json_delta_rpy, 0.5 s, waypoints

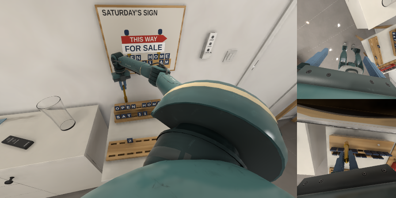R 553 -499 236, -1 -1 -100, -49 -87 1, 14. L 384 164 541, 0 0 -100, 0 -100 0, 110. Base. Head -58 40. Camera 75 -72 649, 41 -65 -64, -85 -53 0

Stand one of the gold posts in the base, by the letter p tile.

{"right": {"position": {"x": 3.7, "y": 3.4, "z": -7.1}, "rotation": {"roll": -0.1, "pitch": -0.2, "yaw": 0.4}, "grip": 0.00}, "left": {"position": {"x": -0.4, "y": -0.1, "z": 0.2}}, "base": {"forward": -0.3, "left": -0.1, "turn_left": 0.0}, "head": {"pan": 0.1, "tilt": 0.0}}
